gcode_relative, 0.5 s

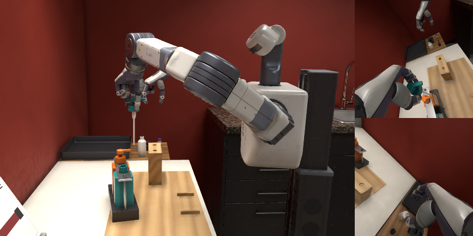R 518 -265 1089, 0 0 -100, 93 37 0, 52, tips 15 13 125, 24 80 126, 7 80 125, -10 40 66, -22 39 59. L 501 152 1133, 0 0 -100, -56 83 0, 28, tips 15 -24 124, 24 -67 125, 6 -67 125, -10 -43 56, -22 -42 51. Base. Camera 233 1191 1317, 12 -97 -20, -99 -12 2

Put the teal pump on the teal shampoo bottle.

T1 G91 G1 X0.0 Y0.0 Z0.0 A0.0 B0.0 C0.0 S51.7
T2 G91 G1 X10.0 Y79.2 Z-21.5 A-0.1 B-0.2 C2.3 S13.3
T2 M100 (index) -0.7 1.0 0.0
T2 M100 (middle) 0.1 1.1 0.0
